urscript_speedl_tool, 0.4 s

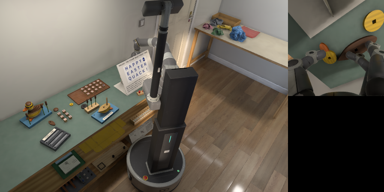R 21 1356 1981, -2 100 -1, -97 -3 -22, 54, tips 0 -40 163, 30 91 178, 0 38 165, -30 124 158. Base. Camera 2202, 6 67 74, 100 -8 0

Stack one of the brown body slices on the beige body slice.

speedl(in_tool([0.001, 0.001, -0.067, 0.00, 0.00, 0.00]), a=5)
rq_move(164)
set_thumb([0.000, 0.000, 0.000])
set_index([0.000, 0.016, -0.005])
set_middle([0.000, 0.000, 0.000])
set_ring([0.000, 0.000, 0.000])
set_base([0.000, 0.000, -0.002])
